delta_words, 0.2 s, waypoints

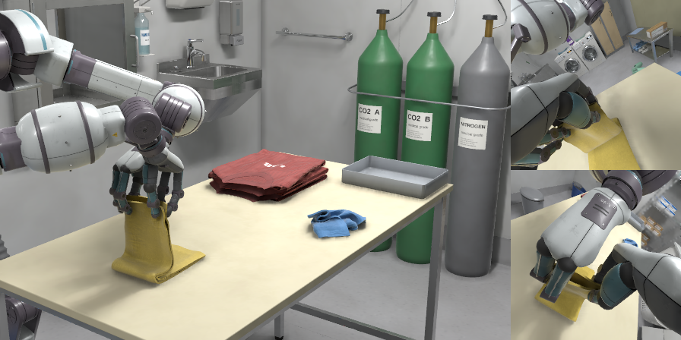R -222 594 1635, -6 99 -11, 53 12 84, 3, tips 21 35 153, 30 57 153, 6 59 154. L -305 602 1680, -7 99 -11, 53 13 84, 4, tips 22 -58 151, 30 -81 154, 6 -84 153. Base. Camera 764, 0 29 96, 100 0 0

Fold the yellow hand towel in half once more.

R left 10 up 11 near 15 tipaway 0 close 3t501519495i499492497m500496498 L left 9 up 11 near 15 tipaway 0 close 4t501490496i500511497m500502499 B500500500
